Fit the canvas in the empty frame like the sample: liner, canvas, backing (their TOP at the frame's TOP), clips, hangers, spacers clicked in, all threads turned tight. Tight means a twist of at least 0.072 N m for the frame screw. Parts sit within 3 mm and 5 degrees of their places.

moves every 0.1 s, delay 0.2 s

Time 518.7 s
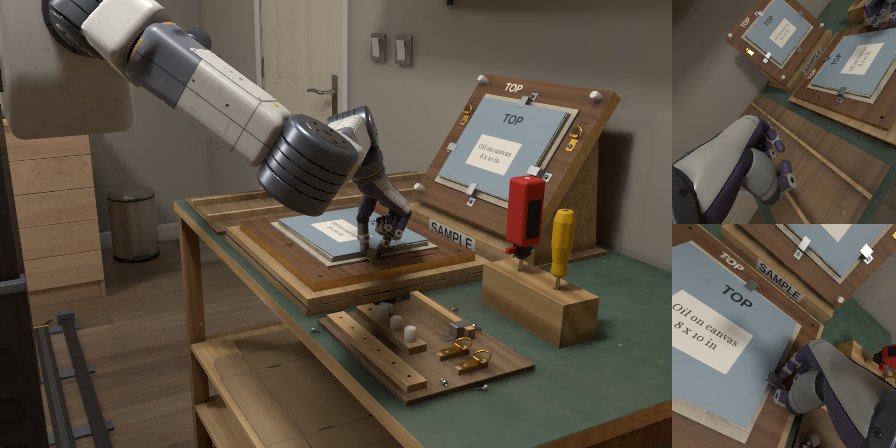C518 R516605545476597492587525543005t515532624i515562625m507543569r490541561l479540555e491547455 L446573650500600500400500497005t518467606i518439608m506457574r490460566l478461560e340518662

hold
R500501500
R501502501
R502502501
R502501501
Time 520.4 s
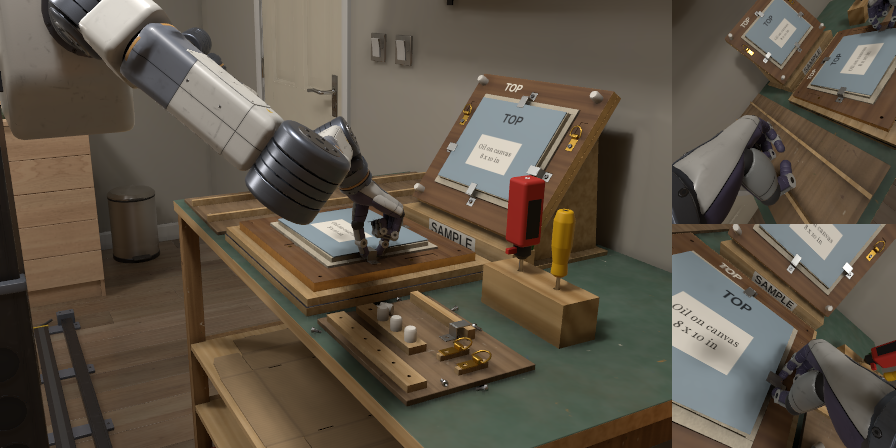C518 R516606545493600500589506544005t515532624i515561625m507543569r490541561l479540555e488549451 L446573650500600500400500497005t518467606i518439608m506457574r490460566l478461560e340519662

R501500499
hold
hold
hold
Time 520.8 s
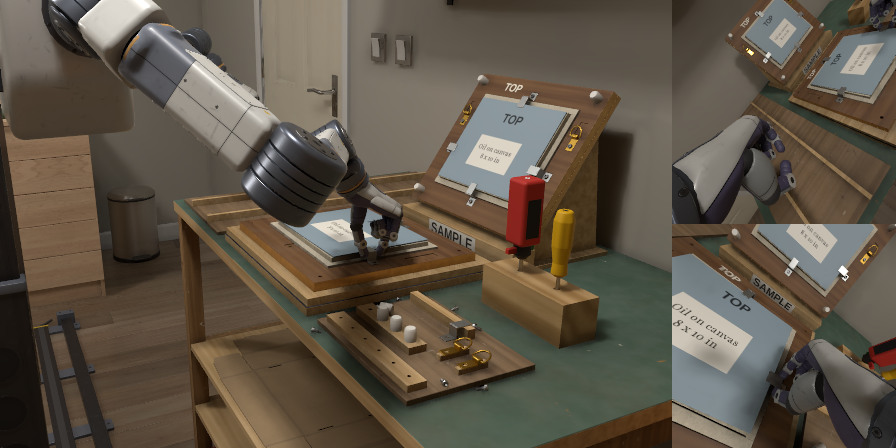C518 R516606545495600502590504544005t515532624i515561625m507543569r490541561l479540555e488549450 L446573650500600500400500497005t518467606i518439608m506457574r490460566l478461560e340519662

hold
Rt500502500i500498500
Rt500499500i500499500
Rt500498500i500502500
Rt500496500i500505500
Rt500495500i500507500m500500501r500500501l500500501
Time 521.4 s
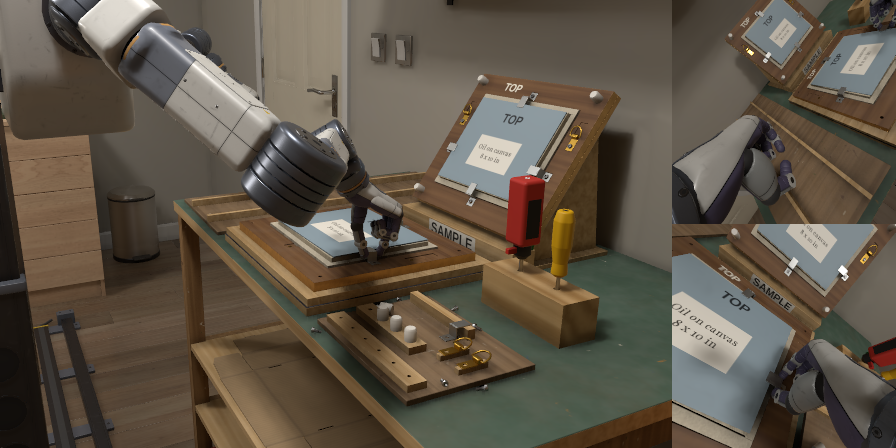C518 R516606545495600502590504544006t515531624i515562626m507543569r490541561l479540555e488549450 L446573650500600500400500497005t518467606i518439608m506457574r490460566l478461560e340519662

Rm500500502r500500502l500500502
Rm500499503r500499503l500499503
Rm500500502r500499503
R500498500t500499500m500500502r500500502
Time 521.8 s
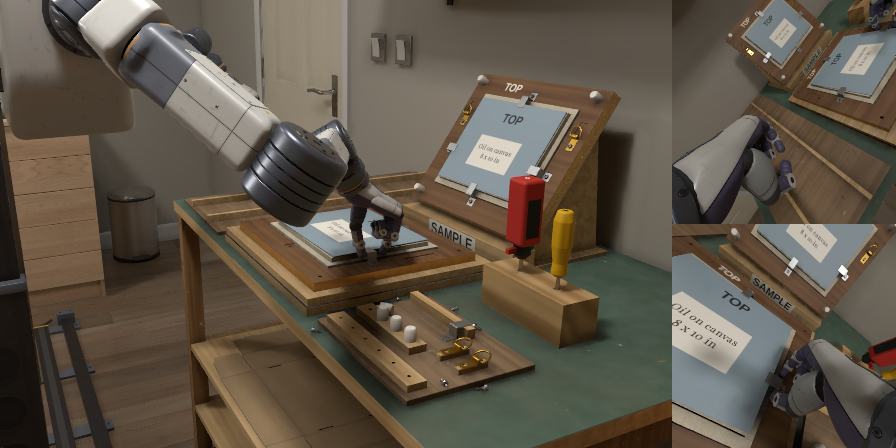C518 R516606545495600502590504544014t515526624i515568625m507543570r490541562l478540556e488549450 L446573650500600500400500497005t518467606i518439608m506457574r490460566l478461560e340519662

R500493500m500500502r500500502l500500501
R500487500m499500502
R500485500
R500486500m500501501
